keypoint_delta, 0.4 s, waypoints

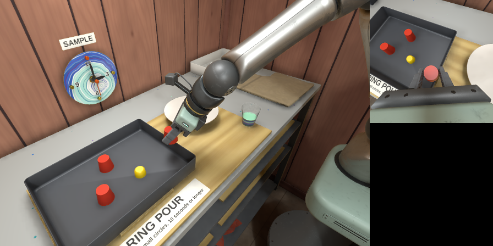R -50 383 452, -55 82 14, 25 0 97, 39. Camera 490, -1 61 80, 100 2 0

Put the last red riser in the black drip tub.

R433525467509498468479498459
